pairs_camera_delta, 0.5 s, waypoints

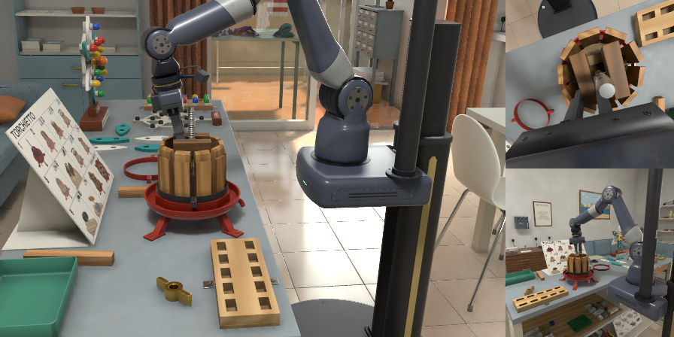R -171 -74 1299, 17 91 37, 13 35 -93, 24. Base. Camera 587, 2 -94 -35

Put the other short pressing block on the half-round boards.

position x=+0 y=+0 z=+0 rotation rx=+0.0 ry=+0.0 rz=+0.1 grip=+15 | base forward=+0 left=+0 turn_left=+0.0
